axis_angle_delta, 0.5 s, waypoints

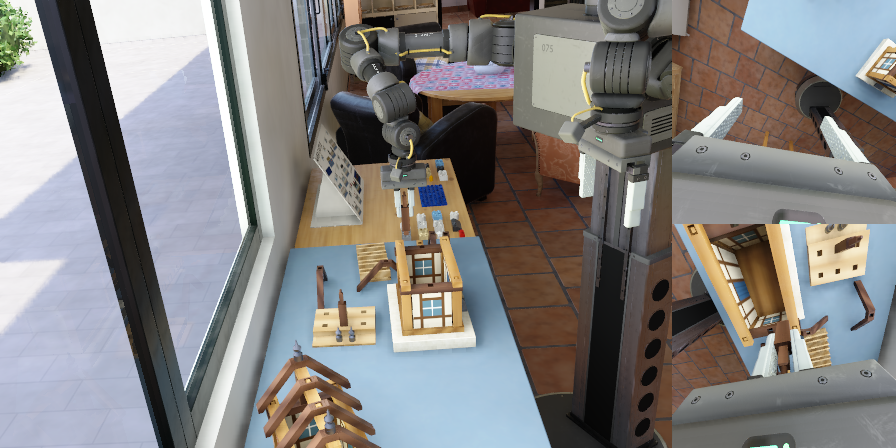R 407 -255 284, 0 0 -100, 88 -48 0, 19. L 441 400 540, 0 0 -100, -26 -97 0, 110. Base. Camera 1201 1052 978, -38 -82 -42, -89 45 -10

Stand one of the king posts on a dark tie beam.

right position: -5.3 -1.0 -3.1; rotation: -0.10 0.66 0.75 0.9; gripper: 0.0
left position: 0.1 0.0 0.0; rotation: 0.40 0.25 0.88 0.7
base: 0.0 0.0 0.0
